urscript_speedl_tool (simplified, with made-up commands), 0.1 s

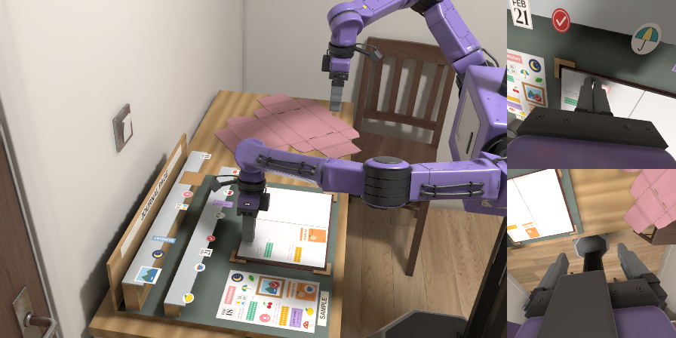R 234 634 1316, 0 100 0, 18 0 98, 94. L 4 876 1033, -4 98 -21, 17 21 96, 6. Base. Camera 919, 1 55 84, 100 -2 0

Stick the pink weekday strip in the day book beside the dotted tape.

right: speedl(in_tool([0.000, 0.000, 0.000, 0.00, 0.00, 0.00]), a=5)
right: rq_move(0)
left: speedl(in_tool([0.000, -0.008, -0.029, -0.05, 0.00, 0.00]), a=5)
left: rq_move(233)
set_base([0.000, 0.000, 0.00])
